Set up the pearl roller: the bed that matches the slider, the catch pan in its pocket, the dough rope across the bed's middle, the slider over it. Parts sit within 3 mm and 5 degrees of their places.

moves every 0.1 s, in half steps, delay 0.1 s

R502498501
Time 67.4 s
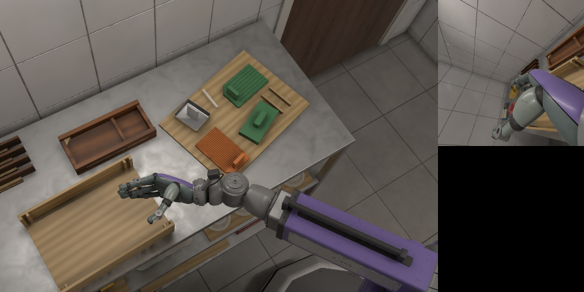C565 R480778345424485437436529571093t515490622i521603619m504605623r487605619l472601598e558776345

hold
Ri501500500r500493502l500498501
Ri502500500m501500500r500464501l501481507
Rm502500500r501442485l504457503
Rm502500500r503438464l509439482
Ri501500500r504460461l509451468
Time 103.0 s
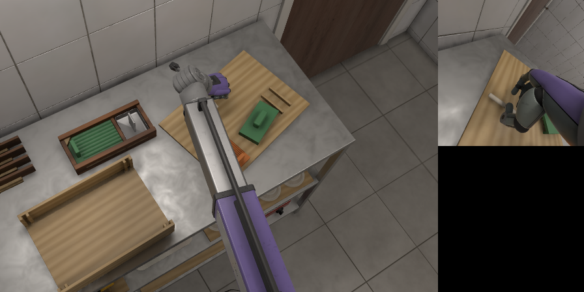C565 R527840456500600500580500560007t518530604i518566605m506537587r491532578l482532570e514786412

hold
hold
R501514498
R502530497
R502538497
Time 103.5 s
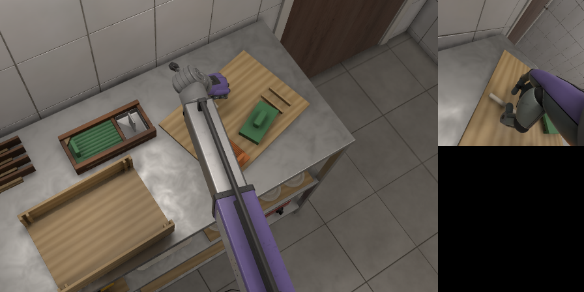C565 R527842456500600500580500560007t518530604i518566605m506537587r491532578l482532570e514788412

R502534497
R501526498
R501516498
R500506500
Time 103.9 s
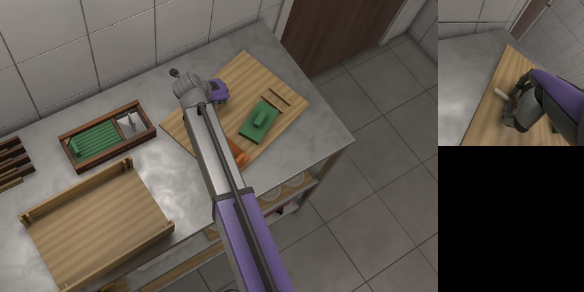C565 R527848455500600500580500559007t518530604i518566605m506537587r491532578l482532570e514793412

hold
Rt500501500i500499500
R499500497t500505500i500496500
hold
Ri500496500
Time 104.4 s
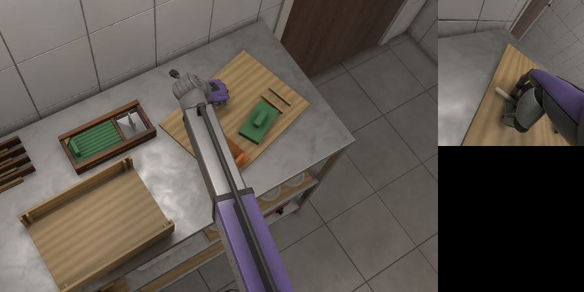C565 R527849455500600500580500559003t518532604i518563604m506537587r491532578l481532570e514793412

Rt500502500i501496500
Rt500502500i501496500
Rt500502500i501496499
Rt500503500i500496499
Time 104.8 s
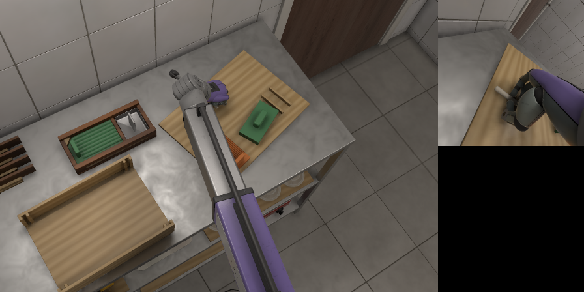C565 R527849455500600500580500560000t518535604i519559604m506537587r491532578l481532570e514793412

Rt500500499i500499499
Rt500502498i500497498m500498497r500499496l501499497
Rm500498496l502499496
R500492500t501504498i501496498m500498496r500499496
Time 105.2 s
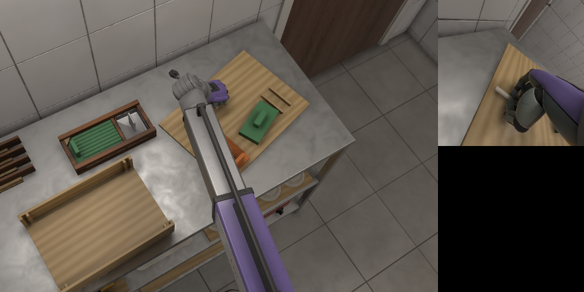C565 R527849455500600500580500560000t518536603i519557603m506536585r492531576l482532569e514793412

R500482500t500503499m500498496r500499496l502500496
R501468498m500498496r500499496l501499496
R501460498m500499496r500499496
R501456498t500504498i500496499m500499496r500499496l501500496
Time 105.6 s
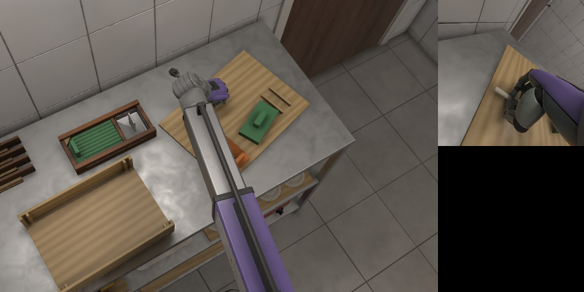C565 R527845455500600500580500560000t518537604i520556603m506533580r492530572l483531564e514789412

R501460498m500499496r500499496l501500497
R500472500m500499496r500499496
hold
Rt501504497m500500497r500500497l500501499
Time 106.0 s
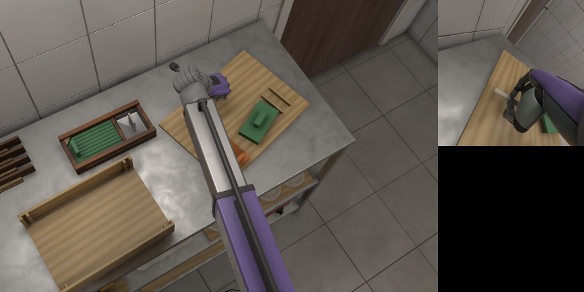C565 R527839455500600500580500560000t517537604i519556603m507532576r492529568l483530560e514784412

R501498498
hold
Rm500500499r500500497
hold
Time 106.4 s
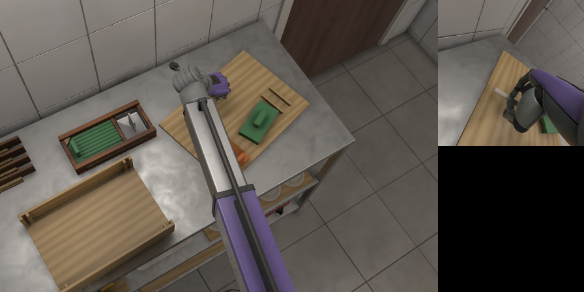C565 R527839455500600500580500560000t518538604i519556603m507533573r492529566l483531559e514784412

R502498497
hold
hold
hold
R493472496
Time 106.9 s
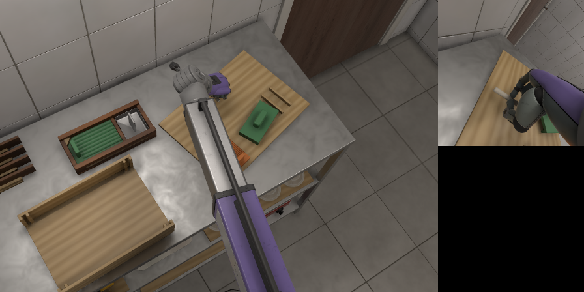C565 R527839455500600500580500560000t518538604i519556603m507533573r492529566l483531558e515784412

R485446490
R456428476
R428432461502502501500
R400444448503502502500
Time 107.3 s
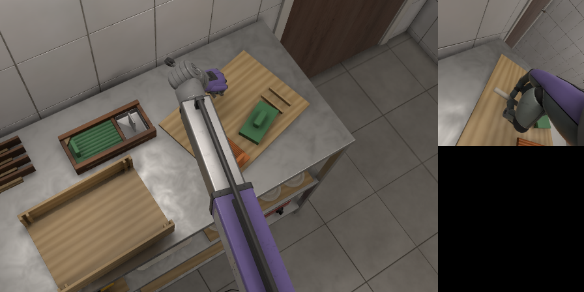C565 R520828451500600501581500559000t518538604i519556603m507533573r492529566l483531558e508775408

R390462442503504502500
R382478439503502502500
R380488440503502502500
R378494439505502503500
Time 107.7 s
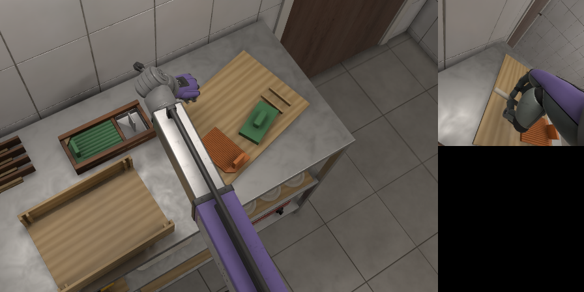C565 R495822439498600504582499558000t518538604i519556603m507532573r492529566l483531558e490771397

R379498437504504505500
R381500438
R381500438502502504500
R384504440503502502500
